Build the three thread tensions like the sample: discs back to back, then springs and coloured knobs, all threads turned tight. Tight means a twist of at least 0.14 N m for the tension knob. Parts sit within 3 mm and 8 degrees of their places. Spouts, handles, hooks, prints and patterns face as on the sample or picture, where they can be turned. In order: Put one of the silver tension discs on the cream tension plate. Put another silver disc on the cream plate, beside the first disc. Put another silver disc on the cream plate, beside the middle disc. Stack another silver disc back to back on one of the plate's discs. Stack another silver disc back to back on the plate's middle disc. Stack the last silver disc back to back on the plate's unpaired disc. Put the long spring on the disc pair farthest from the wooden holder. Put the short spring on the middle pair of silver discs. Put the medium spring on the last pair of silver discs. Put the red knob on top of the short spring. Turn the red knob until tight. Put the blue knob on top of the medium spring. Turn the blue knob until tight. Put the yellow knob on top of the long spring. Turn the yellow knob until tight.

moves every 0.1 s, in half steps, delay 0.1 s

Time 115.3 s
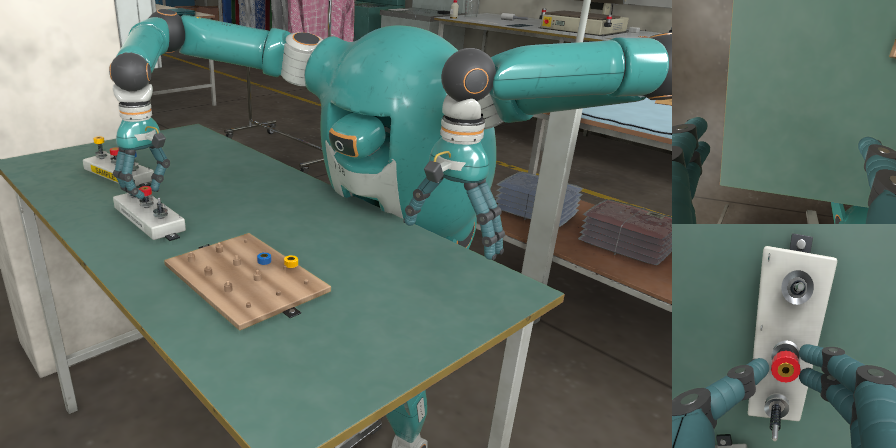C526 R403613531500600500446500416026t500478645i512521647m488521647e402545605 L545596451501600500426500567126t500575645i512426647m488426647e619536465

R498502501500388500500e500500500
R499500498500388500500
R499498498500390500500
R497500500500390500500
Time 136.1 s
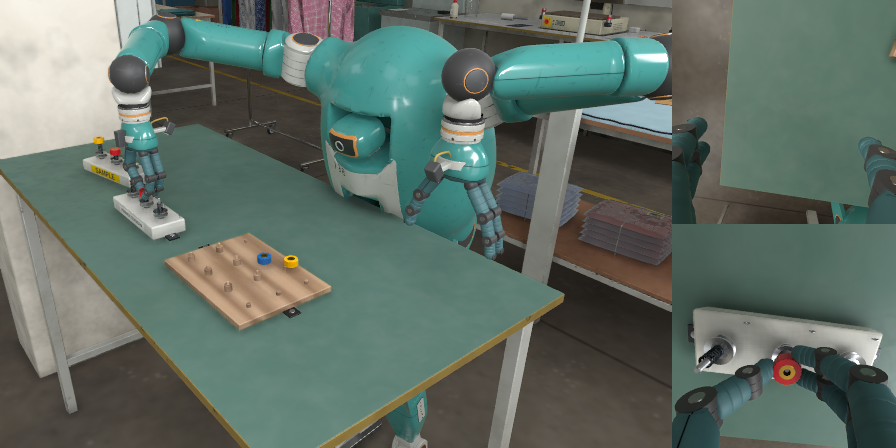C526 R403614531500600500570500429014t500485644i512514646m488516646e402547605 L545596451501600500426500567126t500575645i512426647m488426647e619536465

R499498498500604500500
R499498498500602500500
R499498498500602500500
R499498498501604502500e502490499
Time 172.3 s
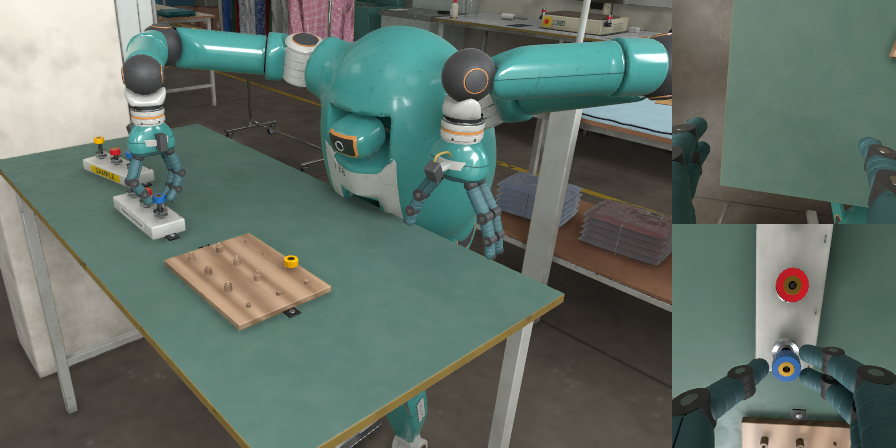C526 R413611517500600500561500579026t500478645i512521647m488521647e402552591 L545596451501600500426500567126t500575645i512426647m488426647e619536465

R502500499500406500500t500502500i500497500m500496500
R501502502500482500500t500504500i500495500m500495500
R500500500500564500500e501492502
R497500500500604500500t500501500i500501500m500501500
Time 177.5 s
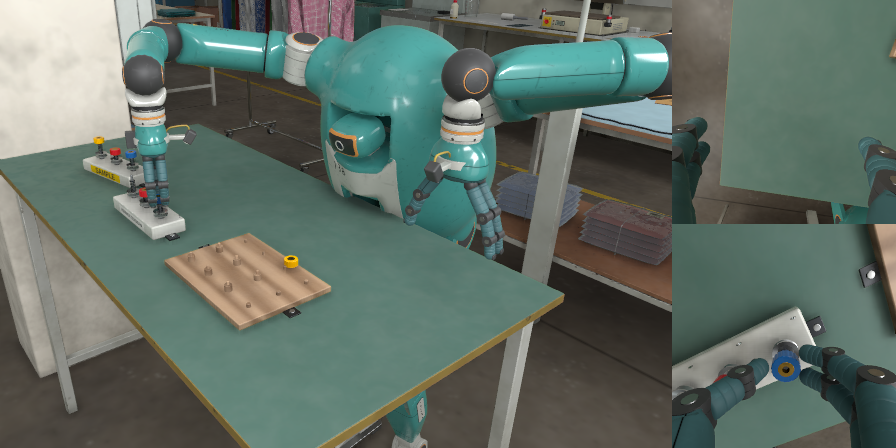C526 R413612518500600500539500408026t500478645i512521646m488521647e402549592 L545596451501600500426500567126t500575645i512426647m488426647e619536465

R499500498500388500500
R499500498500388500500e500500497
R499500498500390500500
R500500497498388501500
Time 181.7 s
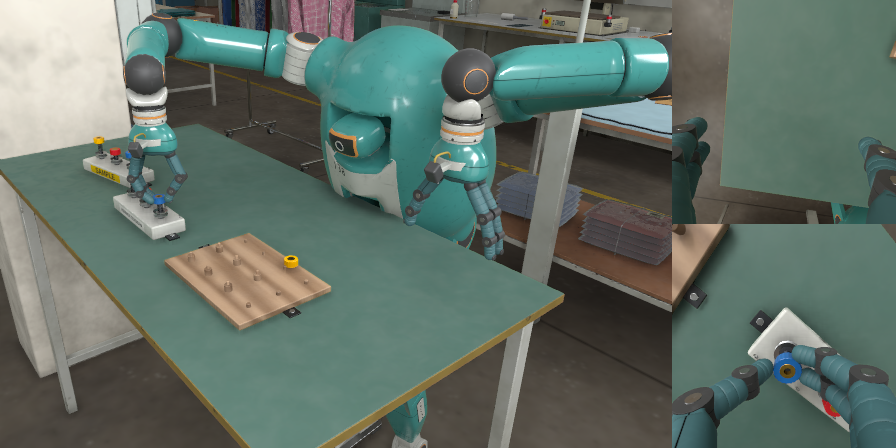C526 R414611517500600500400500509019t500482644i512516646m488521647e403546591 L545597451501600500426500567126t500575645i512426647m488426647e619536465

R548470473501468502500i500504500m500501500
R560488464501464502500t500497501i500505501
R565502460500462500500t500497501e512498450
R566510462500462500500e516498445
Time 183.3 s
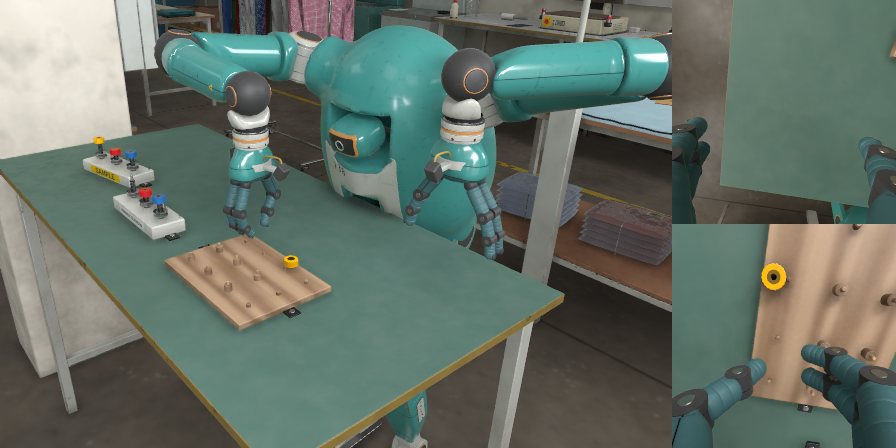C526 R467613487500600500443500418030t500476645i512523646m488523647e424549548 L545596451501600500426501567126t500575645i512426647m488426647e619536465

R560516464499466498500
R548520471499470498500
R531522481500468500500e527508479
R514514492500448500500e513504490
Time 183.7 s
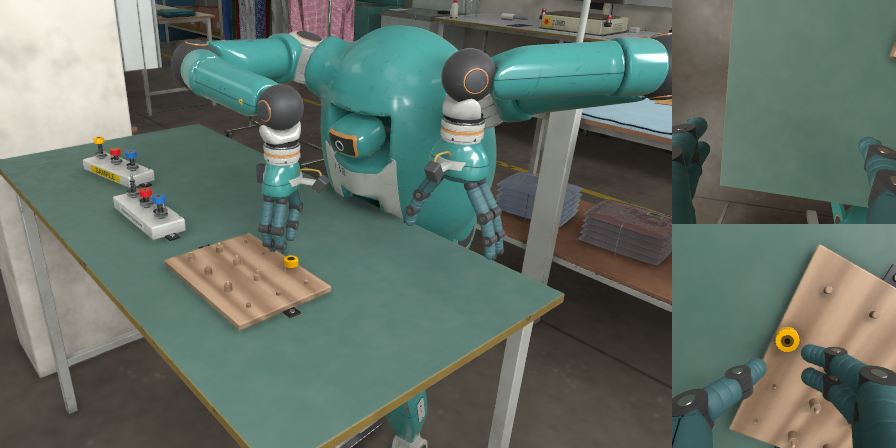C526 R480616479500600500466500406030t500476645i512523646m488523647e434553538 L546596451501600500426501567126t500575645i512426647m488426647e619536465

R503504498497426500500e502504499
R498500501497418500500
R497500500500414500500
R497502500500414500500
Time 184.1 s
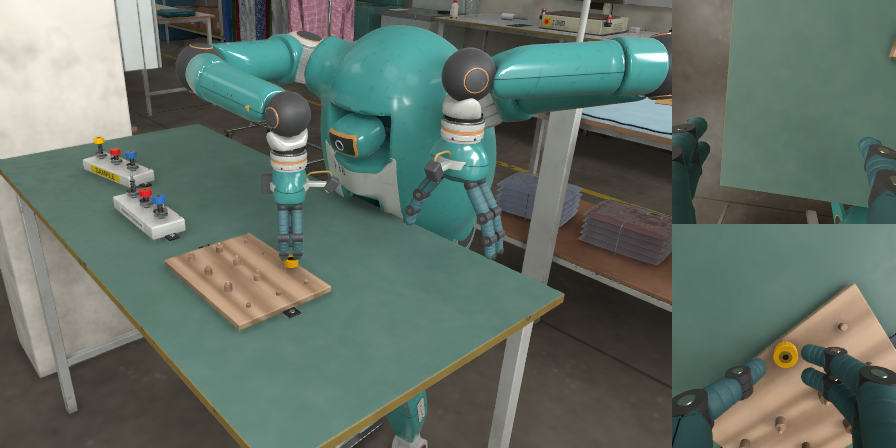C526 R482618478500600500515500401030t500476645i512523646m488523647e435554537 L545596451500600500426500567126t500575645i512426647m488426647e619536465

R499500498500414500500e498500501
R499500498500414500500
R499500498500418500500
R500500500500450500500
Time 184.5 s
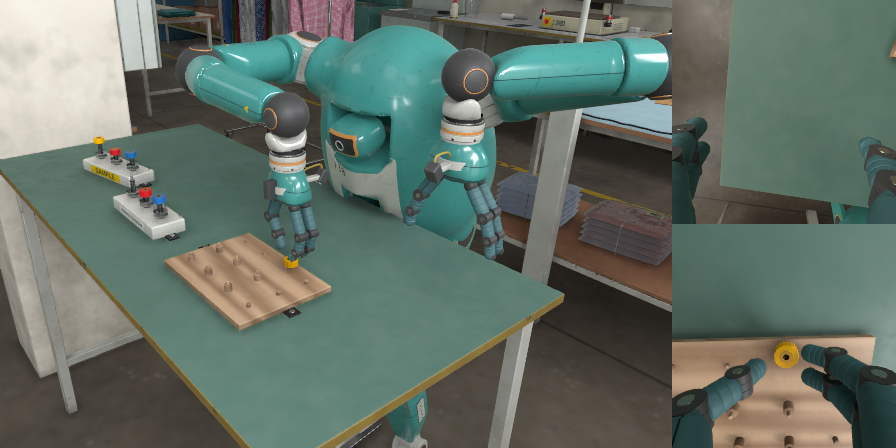C526 R481618478500600500572500430030t500476645i512523646m488523647e435555537 L545597451501600500426500567126t500575645i512426647m488426647e619536465

R500500500500482500500
hold
hold
R500510500
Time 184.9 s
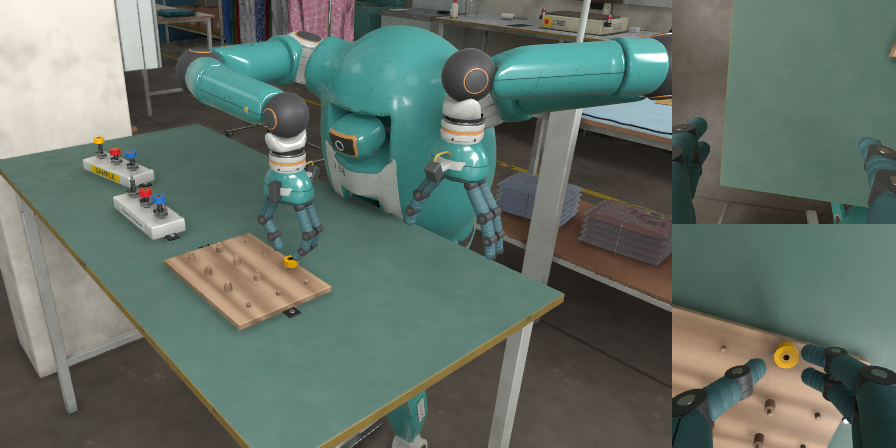C526 R481618478500600500586500449030t500476645i512523646m488523647e435555537 L545596451501600500426500567126t500575645i512426647m488426647e619536465

R501522502
R501526502
R500524500
R500514500
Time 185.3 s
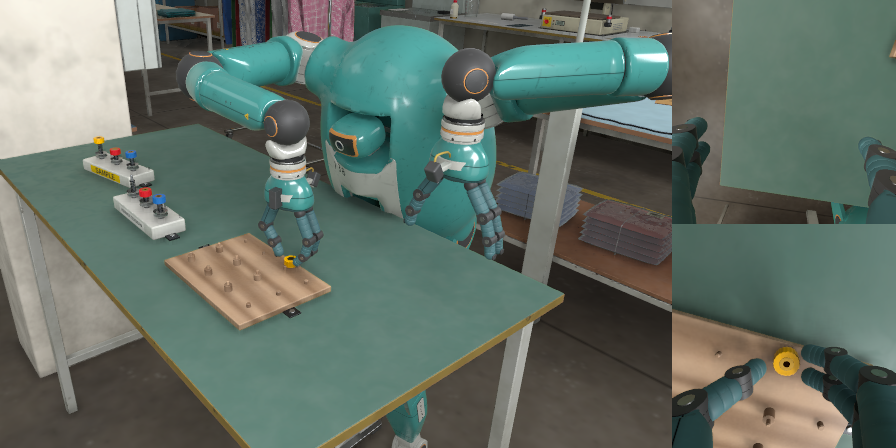C526 R481622478500600500586500449030t500476645i512523646m488523647e435558537 L545596451501600500426500567126t500575645i512426647m488426647e619536465

R502504499
hold
R500500500t500504500i500496500m500495500
hold
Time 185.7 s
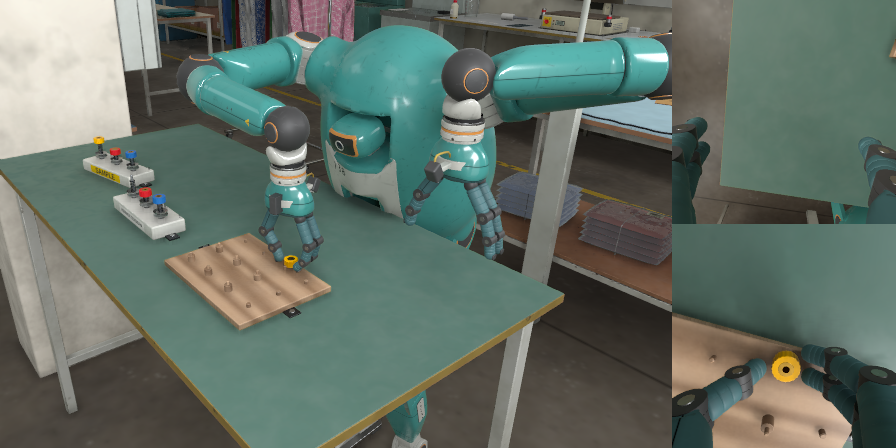C526 R481624478500600500586500448030t500476645i512523646m488523647e435559537 L545596451501600500426500567126t500575645i512426647m488426647e619536465

Rt500504500i500496500m500495500
Rt500504500i500495500m500495500
Rt500504500m500495500
Rt500504500i500496500m500494500
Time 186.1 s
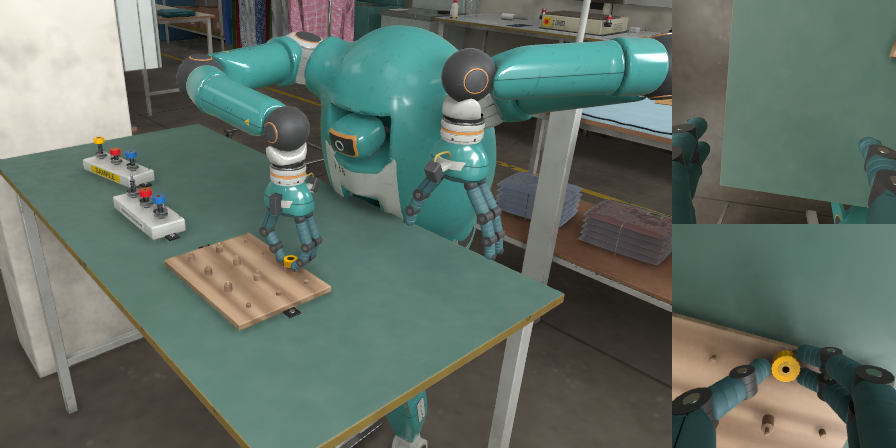C526 R481624478500600500586500448020t500481645i512518646m488517647e435559537 L545596451501600500426500567126t500575645i512426647m488426647e619536465

Rt500499500i500498500m500499499
Rt500503498i500498499m500497498
Rt500507497i500496498m500495497
Rm500495498
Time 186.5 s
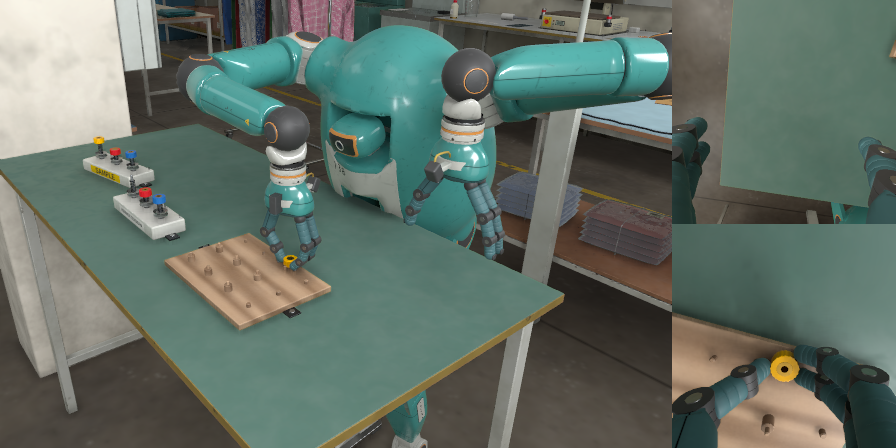C526 R481624478500600500586500448019t500480646i512517647m488516647e435559537 L545596451501600500426500567126t500575645i512426647m488426647e619536465

hold
hold
R497490502500492500500
R489480509500484500500e489482509
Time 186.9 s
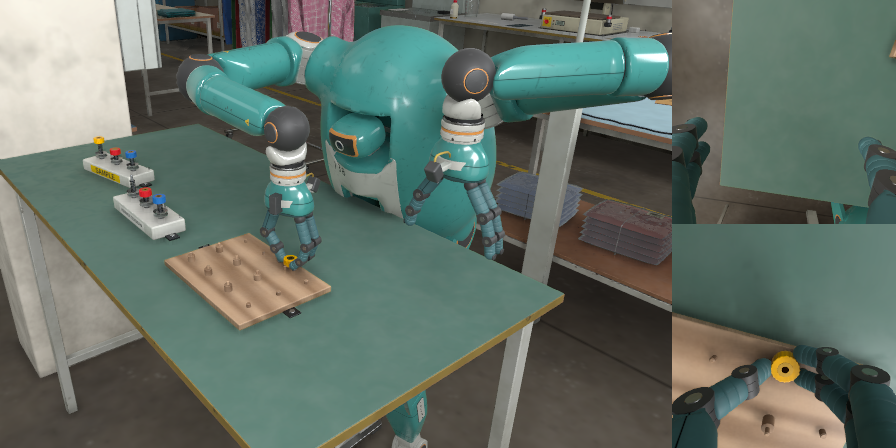C526 R481624478500600500586500448017t500482645i512516646m488515646e435559537 L545596451501600500426500567126t500575645i512426647m488426647e619536465

R470474520500476500500e470478523
R451476535500470500500e454482538
R439480545500466500500
R434480548500464500500
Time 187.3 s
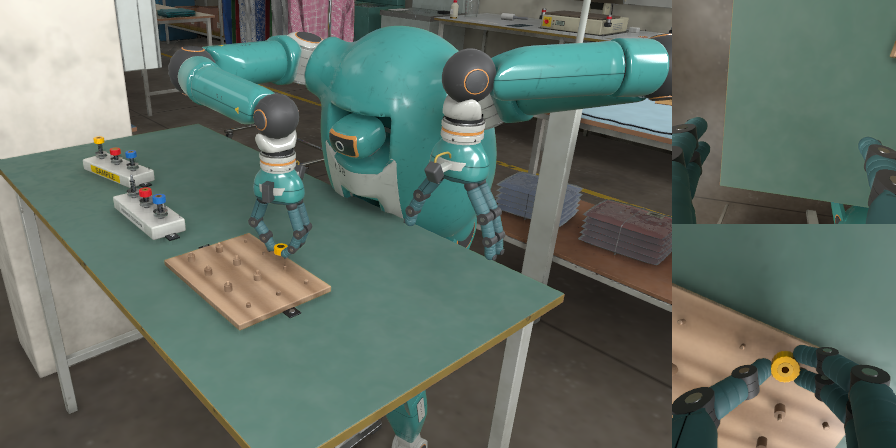C526 R475619483500600500593500464017t500482645i512516646m488515646e429555542 L546597451501600500426500567126t500575645i512426647m488426647e619536465

R433484551500464500500
R432484550500464500500
R432484550500466500500
R434484548500466500500e460486563
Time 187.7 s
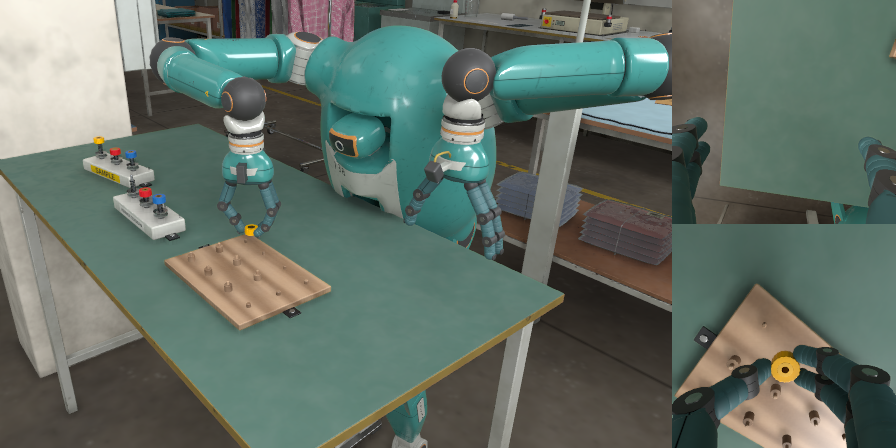C526 R460615493500600499600500490017t500482645i512516646m488515646e417553555 L545596451500600500426500567126t500575645i512426647m488426647e619536465

R434484548501466502500e464484565
R434486548501466502500e469488564
R434486548502464499500
R434484548502464499500
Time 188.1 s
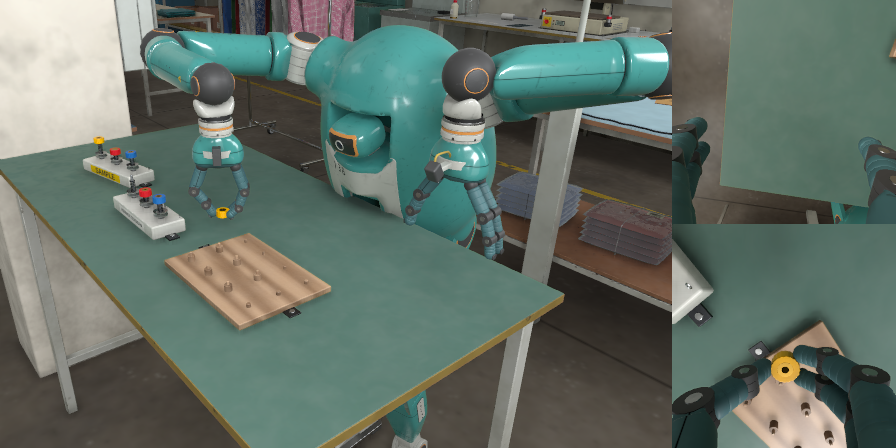C526 R446612504500600499599500516017t500482645i512516646m488515646e409551569 L546596451500600500426500567126t500575645i512426647m488426647e619536465

R432482550500464500500
R434484548501466502500
R434484548501466502500
R432486550500464500500
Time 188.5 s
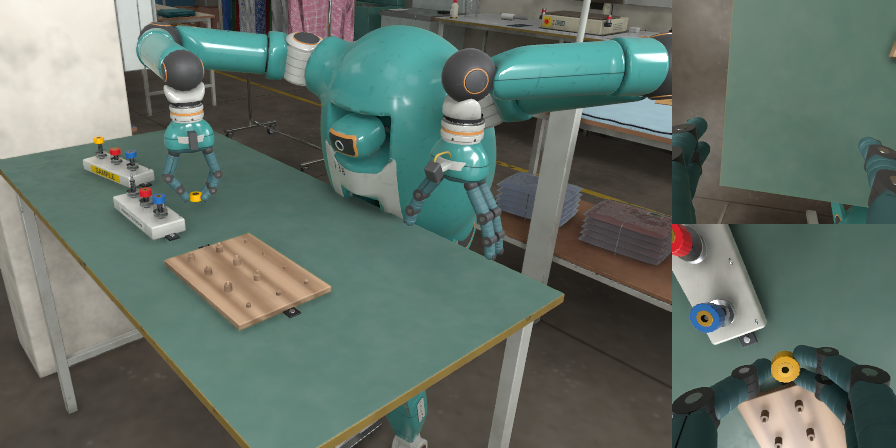C526 R431608515500600500591500542017t500482645i512516646m488515646e404549585 L545596451501600500426500567126t500575645i512426647m488426647e619536465

R432484550500464500500e493486566
R434484548500466500500e498482562
R434484548500466500500
R433484547501464502500
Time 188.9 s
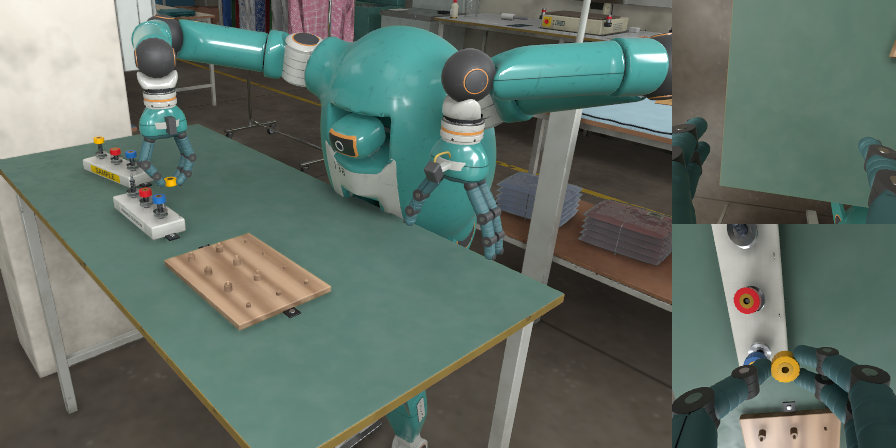C526 R414604527501600500575500566017t500482645i512516646m488515646e402546603 L545596451500600500426500567126t500575645i512426647m488426647e619535465

R434486548501464502500
R433486547498464501500
R435494547500464500500
R442504542500466500500
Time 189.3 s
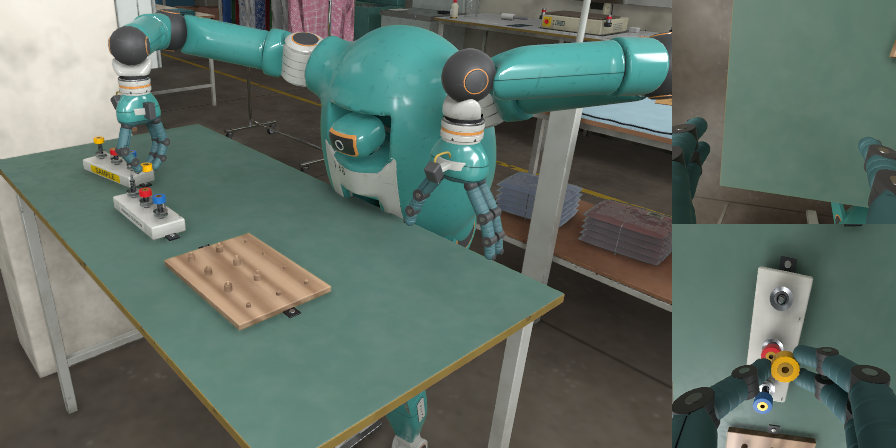C526 R401601536500600500557500582017t500482645i512516646m488515646e403546611 L545597451501600500426500567126t500575645i512426647m488426647e619536465

R461518528500470500500
R481524515501476502500
R494518505501486502500
hold
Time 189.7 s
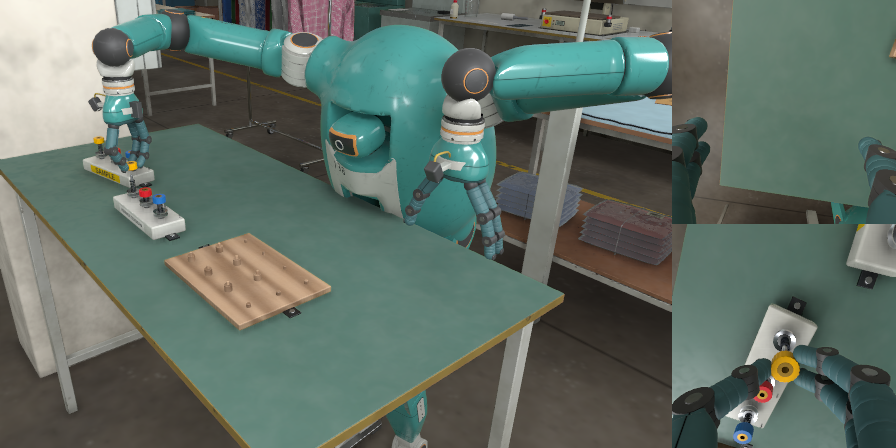C526 R392604543500600500537500593017t500482645i512516646m488515646e403547617 L545596451501600500426500567126t500575645i512426647m488426647e619536465

hold
hold
R500504500
R499508498
R499510498
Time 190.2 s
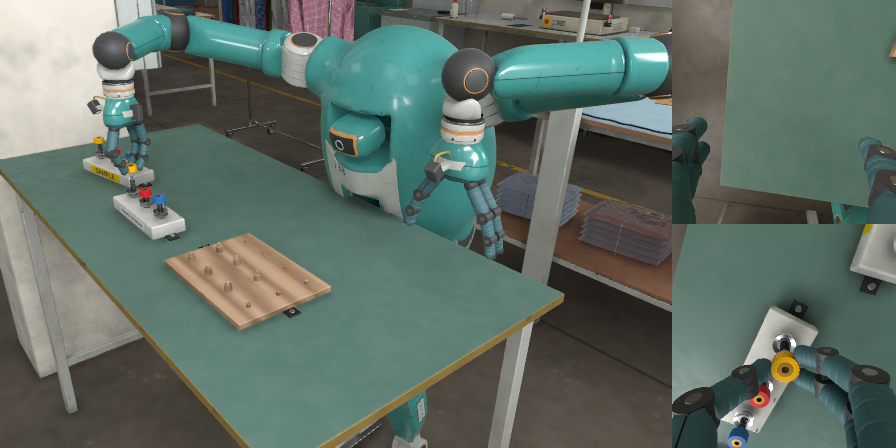C526 R392606543500600501535500594017t500482645i512516646m488515646e403547617 L545596451501600500426500567126t500575645i512426647m488426647e619536465

R500510500
R500512500
R500512500
R500508500
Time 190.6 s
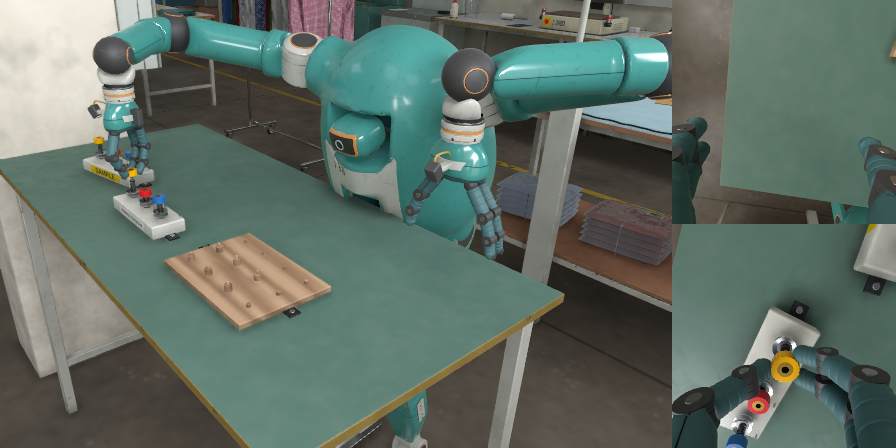C526 R392608543500600501535499593017t500482645i512516646m488515646e403548617 L545596451501600500426500567126t500575645i512426647m488426647e619536465

hold
hold
R500502500500546500500t500509497i500494498m500493498e501492502
R498502501500590500500t500512495i500492497m500491497
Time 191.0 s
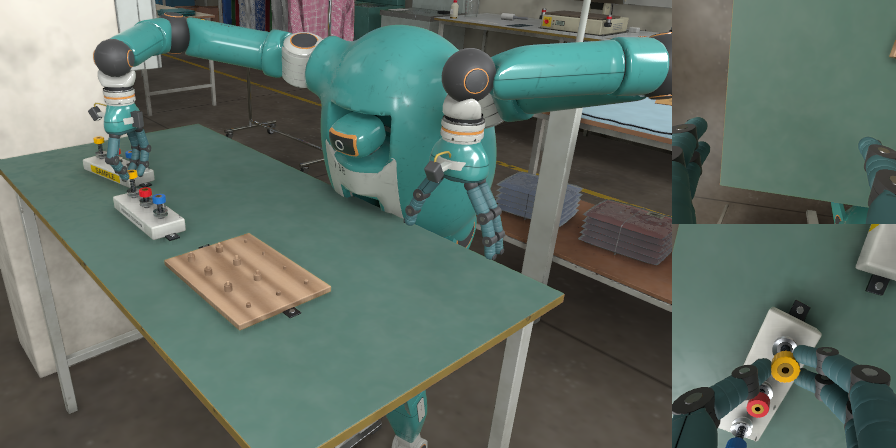C526 R392609543500600501535500593017t500482645i512516646m488516646e403548617 L546596451501600500426500567126t500575645i512426647m488426647e619536465

R498500501500606500500
R498500501500608500500i500492497
R498500501500610500500m500490497
R498500501500610500500t500511496e501492502
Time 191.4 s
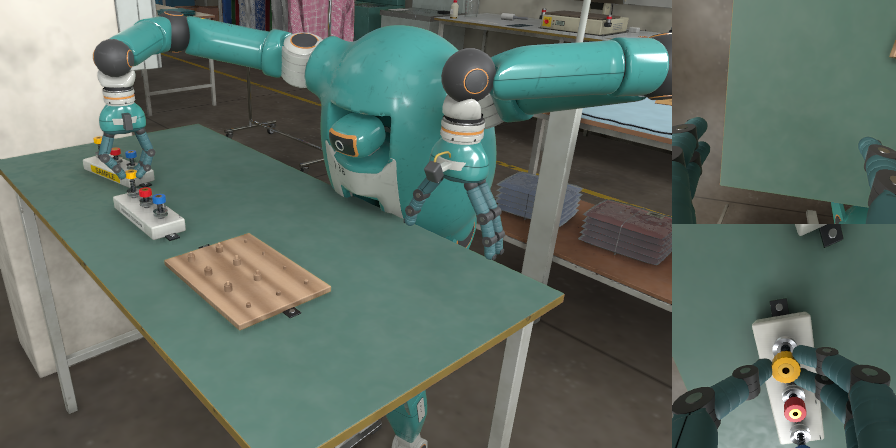C526 R392609543500600500589500546016t500483644i512516646m488515646e403547617 L545596451501600500426500567126t500575645i512426647m488426647e619536465

R500500503500608500500
R500500503500608500500
R500502503500610500500
R500502503500610500500
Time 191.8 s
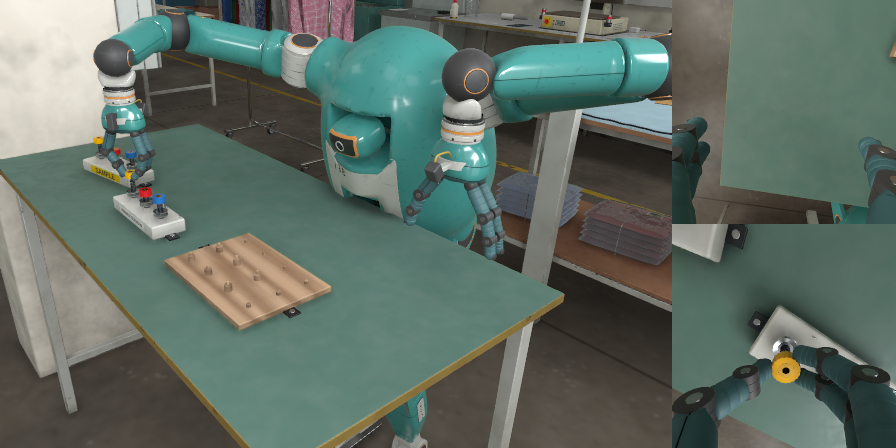C526 R392609543500600500594500466016t500483644i512516646m488516646e403546617 L546596451501600500426500567126t500575645i512426647m488426647e619536465

R501500502500608500500e502490499
R501500502502610499500
R501502502502610499500
R501502502500610500500
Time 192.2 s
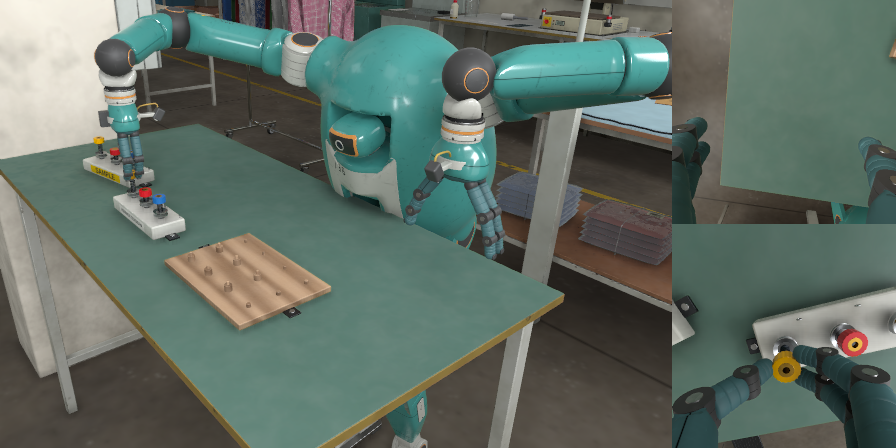C526 R392609544500600500540500408016t500483644i512516646m488516647e403545618 L546596451500600500426500567126t500575645i512426647m488426647e619535465

R501500502500608500500
R501502502500608500500
R500502500502610499500e500492497
R500502500502610499500
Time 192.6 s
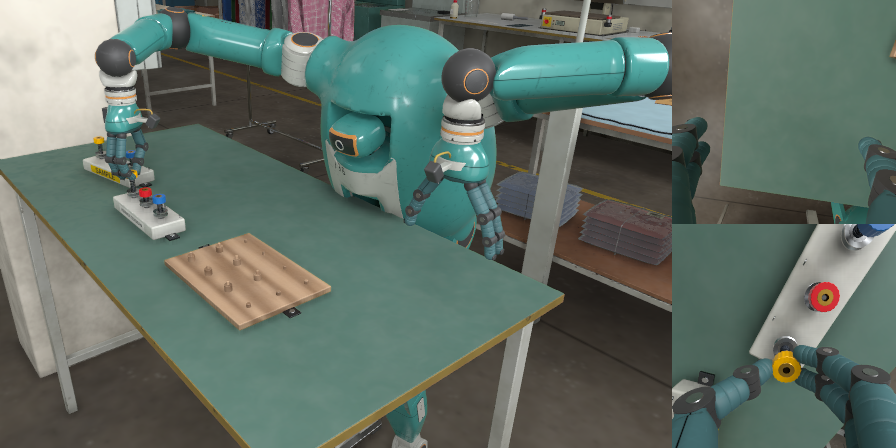C526 R392609544500600500460500408016t500483644i512516646m488516647e403546618 L546597451501600500426500567126t500575645i512426647m488426647e619536465

R502502499502610499500
R502502499500610500500
R500502500500610500500
R500502500500608500500e500492497
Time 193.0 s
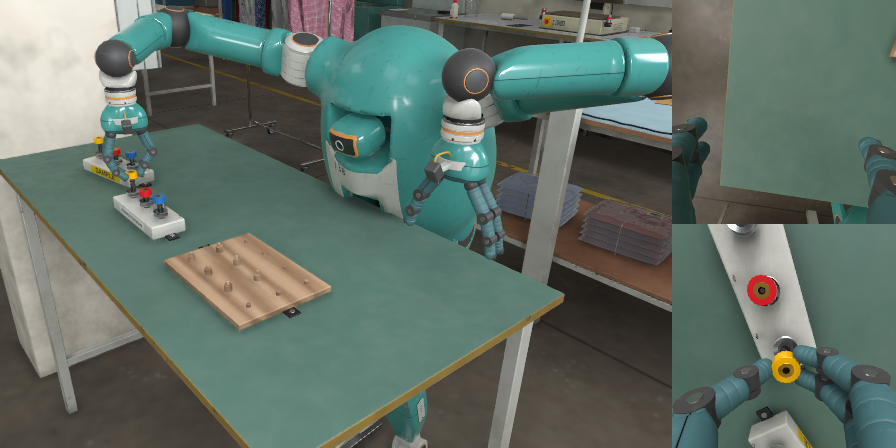C526 R393609543500600500403500477015t500483644i512516646m488515647e403545617 L545596451501600500426500567126t500575645i512426647m488426647e619536465

R502502499502608499500
R502502499500610497500
R500502500499608498500
R500502500500608500500t500508497i500494498m500492497
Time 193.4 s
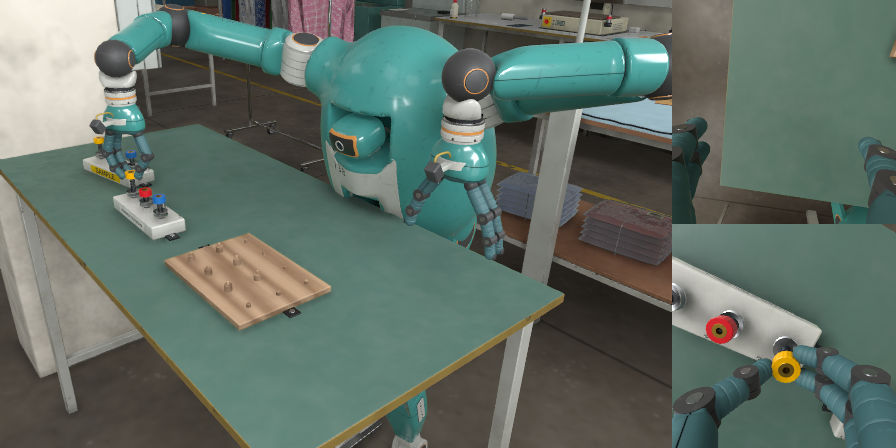C526 R393609543500600500412500547015t500483644i512516645m488515647e404544617 L545596451501600500426500567126t500575645i512426647m488426647e619536465

R499502498500608500500t500503499i500498499m500497499
R499502498500602500500t500499500i500501500m500501500e500494497
R502502499500564500500t500498500i500502500m500502500
Rt500498500i500503500m500503500
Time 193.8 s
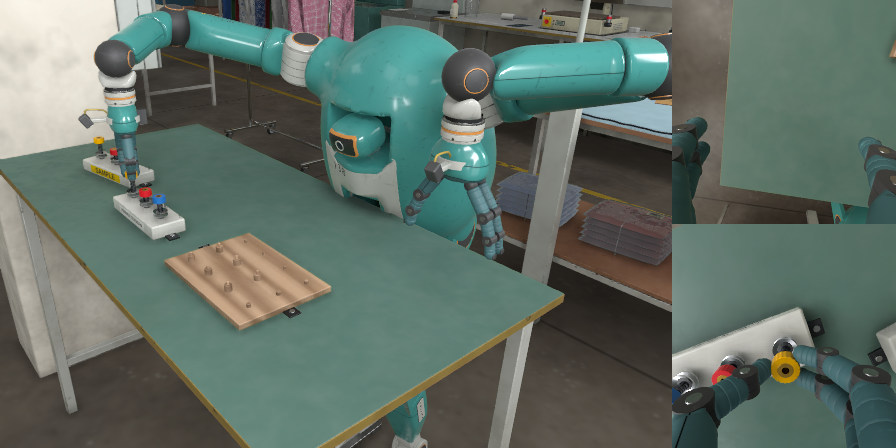C526 R392609543500600500471500596017t500482645i512516645m488516646e404543617 L546596451501600500426500567126t500575645i512426647m488426647e619536465

hold
Rt500499500i500502500
R500498500500492500500
R500498500500454500500
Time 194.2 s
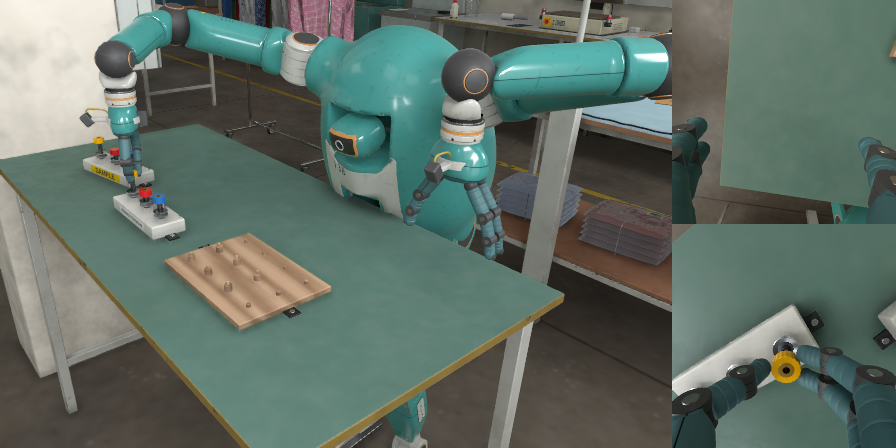C526 R393609543500600500481500598022t500480645i512519646m488519647e404543617 L545596451501600500426500567126t500575645i512426647m488426647e619536465

R500500500500412500500m500502500
R500500500500392500500t500499500i500501501
R501500502500390500500m500502500e500496500
R501500502500390500500t500498501i500501501
